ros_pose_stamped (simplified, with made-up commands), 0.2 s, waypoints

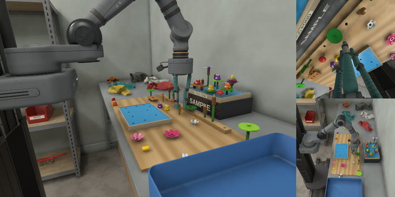R 563 16 56, -1 1 -100, 1 -100 -1, 28. Base. Camera 220 -595 279, 30 92 -26, 95 -32 -5
pose: {position: {x: 0.5626, y: 0.0159, z: 0.0557}, orientation: {x: -1.000, y: -0.006, z: 0.007, w: 0.003}}
gripper: {position: 0.0277}
base: {forward: 0.0000, left: 0.0000, turn_left: 0.000}

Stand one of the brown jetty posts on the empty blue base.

pose: {position: {x: 0.5626, y: 0.0159, z: 0.0447}, orientation: {x: -1.000, y: -0.006, z: 0.006, w: 0.003}}
base: {forward: 0.0000, left: 0.0001, turn_left: 0.000}
